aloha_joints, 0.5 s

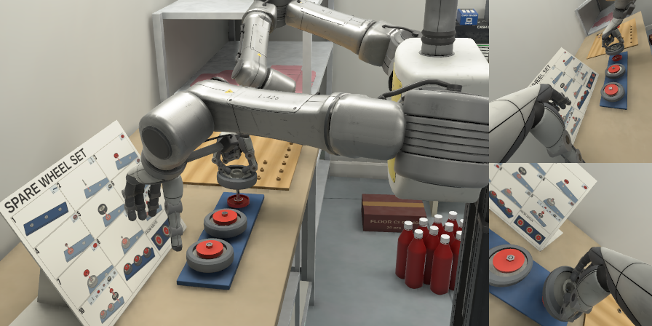R joints 101 44 -92 123 -117 77 -74, 490 -40 103, -5 -2 -100, 100 0 -5, 15, tips 16 29 122, 18 72 124, 7 48 68, -11 46 60. L joints 63 111 -58 121 123 -51 -23, 501 443 231, 0 0 -100, -71 70 0, 104, tips 9 10 133, 25 -112 135, 6 -113 135, -11 -113 131. Torso joints 657. Base. Camera 186 1227 708, 20 -89 -41, -98 -20 -4
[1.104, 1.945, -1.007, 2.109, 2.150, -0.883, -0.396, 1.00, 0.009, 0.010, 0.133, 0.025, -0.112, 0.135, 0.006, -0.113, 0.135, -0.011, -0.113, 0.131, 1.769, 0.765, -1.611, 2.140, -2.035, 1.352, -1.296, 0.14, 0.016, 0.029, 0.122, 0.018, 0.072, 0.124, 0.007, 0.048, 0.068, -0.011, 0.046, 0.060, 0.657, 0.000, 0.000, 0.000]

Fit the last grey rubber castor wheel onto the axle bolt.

[1.104, 1.945, -1.007, 2.110, 2.150, -0.883, -0.396, 1.00, 0.009, 0.010, 0.133, 0.025, -0.112, 0.135, 0.006, -0.113, 0.135, -0.011, -0.113, 0.131, 1.742, 0.739, -1.627, 2.093, -2.011, 1.338, -1.335, 0.00, 0.016, 0.042, 0.118, 0.020, 0.060, 0.120, 0.007, 0.048, 0.068, -0.011, 0.046, 0.060, 0.657, 0.000, 0.000, 0.000]
